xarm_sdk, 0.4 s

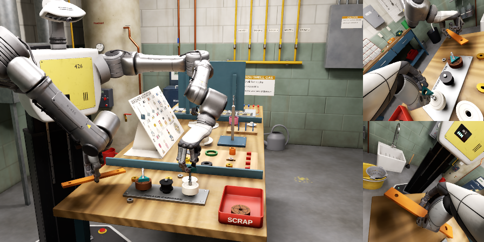R 425 -80 854, 0 0 -100, -98 20 0, 23, tips 15 31 134, 26 69 135, 7 70 135, -11 47 60. L 667 145 896, 0 0 -100, -5 100 0, 19, tips 16 -33 134, 25 -69 135, 7 -68 135, -11 -46 60. Base. Camera 1366 -557 1324, -70 67 -26, 69 72 -1
right.set_servo_cartesian([425.1, -79.6, 853.7, 179.9, -0.2, -101.7])
right.set_gripper_position(187)
right.move_thumb(15.3, 30.5, 133.9)
right.move_index(26.1, 69.2, 135.2)
right.move_middle(6.6, 69.9, 135.4)
right.move_ring(-10.8, 46.8, 60.3)
left.set_servo_cartesian([667.0, 145.1, 896.0, -180.0, 0.0, -177.1])
left.set_gripper_position(158)
left.move_thumb(15.7, -32.8, 133.8)
left.move_index(25.3, -68.5, 135.3)
left.move_middle(6.6, -68.2, 135.2)
left.move_ring(-10.7, -46.2, 60.1)
base.move(0.0, 0.0, 0.0)

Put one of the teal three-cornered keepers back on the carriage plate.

right.set_servo_cartesian([425.3, -79.8, 854.0, 179.9, -0.2, -101.7])
right.set_gripper_position(66)
right.move_thumb(13.3, 50.5, 127.9)
right.move_index(24.4, 58.0, 131.9)
right.move_middle(5.8, 61.8, 132.3)
right.move_ring(-10.8, 46.1, 60.7)
left.set_servo_cartesian([666.7, 146.1, 867.0, -180.0, 0.1, -177.1])
left.set_gripper_position(37)
left.move_thumb(16.7, -41.9, 130.8)
left.move_index(24.3, -63.3, 133.9)
left.move_middle(6.6, -64.0, 133.8)
left.move_ring(-10.7, -45.4, 60.9)
base.move(0.0, 0.1, 0.0)
